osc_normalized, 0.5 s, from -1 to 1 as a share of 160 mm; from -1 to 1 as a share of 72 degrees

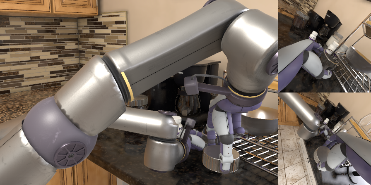R 600 -253 173, 1 -1 -100, 50 86 0, 60, tips 16 13 137, 26 89 138, 5 89 138, -11 28 71. L 768 -32 71, 93 -14 -33, -14 -99 0, 64, tips 15 -13 137, 26 -92 138, 6 -94 138, -15 -92 134. Camera 253 -624 413, 41 88 -23, 91 -42 0

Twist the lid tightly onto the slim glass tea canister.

[0.000, 0.000, 0.000, 0.000, 0.000, 0.000, 0.14, 0.011, 0.000, 0.000, 0.000, 0.000, 0.000, 0.000, 0.000, 0.000, 0.000, 0.000, 0.000, -0.355, -0.013, 0.031, 0.009, -0.003, -0.257, 0.06, 0.000, 0.000, 0.000, 0.000, 0.000, 0.000, 0.000, 0.000, 0.000, 0.000, 0.000, 0.000]
